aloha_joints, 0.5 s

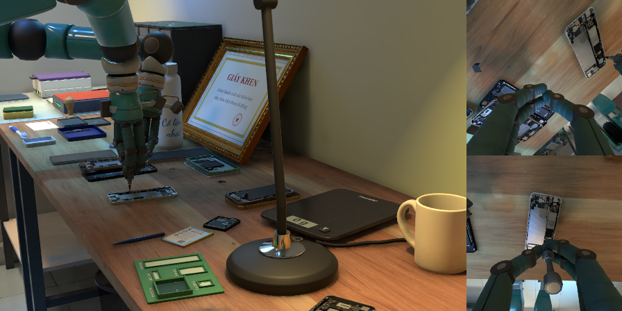R joints 130 50 -108 97 106 -64 152, 520 -85 70, 1 0 -100, 8 -100 0, 4, tips 0 -10 145, 12 9 146, -12 13 145. L joints 108 31 -73 51 -78 94 -95, 580 45 55, -29 -12 -95, -70 -65 29, 0, tips 0 6 145, 12 -4 146, -12 -3 146. Torso joints 381. Base. Camera 172 -1255 391, 43 87 -25, 90 -45 -2
[1.882, 0.547, -1.277, 0.892, -1.356, 1.638, -1.658, 0.00, 0.000, 0.006, 0.145, 0.012, -0.004, 0.146, -0.012, -0.003, 0.146, 2.265, 0.865, -1.889, 1.687, 1.857, -1.114, 2.662, 0.03, 0.000, -0.010, 0.145, 0.012, 0.009, 0.146, -0.012, 0.013, 0.145, 0.381, 0.000, 0.000, 0.000]

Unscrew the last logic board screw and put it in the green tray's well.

[1.882, 0.547, -1.277, 0.892, -1.356, 1.638, -1.658, 0.00, 0.000, 0.004, 0.144, 0.012, -0.002, 0.145, -0.012, -0.002, 0.146, 2.265, 0.869, -1.888, 1.684, 1.858, -1.116, 2.655, 0.00, 0.000, 0.005, 0.137, 0.012, 0.004, 0.144, -0.012, -0.006, 0.137, 0.381, 0.000, 0.000, 0.000]
